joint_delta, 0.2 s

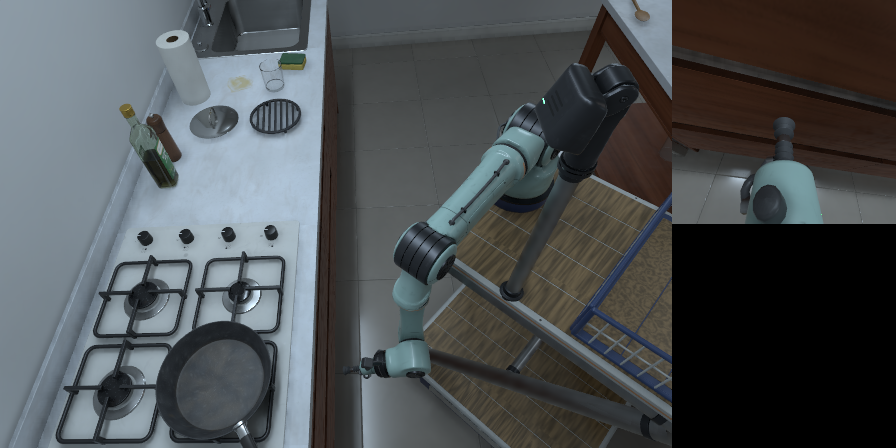R joints -92 87 1 96 -134 70 -26, 323 553 209, 65 65 -39, 76 -50 43, 40. Camera 0 761 1392, 47 -37 -80, -70 -71 -9

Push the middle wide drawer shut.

R509469514537494471496500
